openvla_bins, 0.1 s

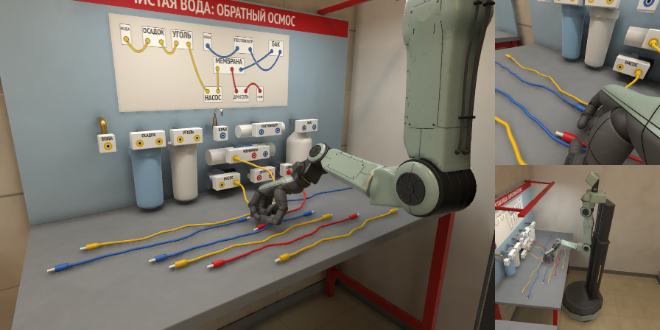R 46 174 877, -30 94 -12, -72 -14 68, 10, tips 22 36 129, 23 77 130, 8 52 89, -13 48 80. Base. Camera 396, -1 -97 -24

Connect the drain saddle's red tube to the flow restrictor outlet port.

127 133 128 128 128 128 9 128 130 128 128 126 128 128 128 128 128 128 128 128 128 128
